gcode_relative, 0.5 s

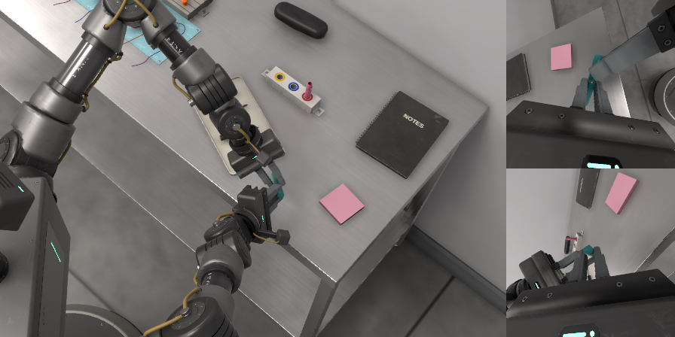R 576 238 966, 56 71 -42, 13 -58 -81, 14. L 580 275 948, 50 -31 -81, -86 -32 -41, 14. Camera 408 -462 2326, 8 49 -87, 100 -7 5

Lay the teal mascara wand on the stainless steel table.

T1 G91 G1 X0.9 Y-43.4 Z30.8 A0.2 B0.5 C0.0 S0.1
T2 G91 G1 X0.0 Y0.1 Z0.0 A0.0 B0.0 C0.0 S0.2
